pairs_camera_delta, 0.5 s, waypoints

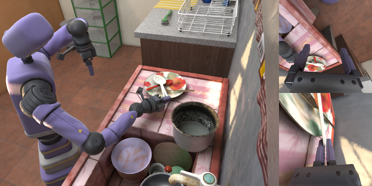R 131 29 967, 80 -24 55, 17 -79 -59, 4. L -213 -107 893, 7 74 67, -41 -59 70, 68. Camera 721, -8 -74 -67

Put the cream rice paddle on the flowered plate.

R: position x=+0 y=+0 z=+0 rotation rx=+0.1 ry=+0.0 rz=+0.0 grip=+26 | L: position x=+0 y=+0 z=+0 rotation rx=+0.0 ry=+0.1 rz=-0.1
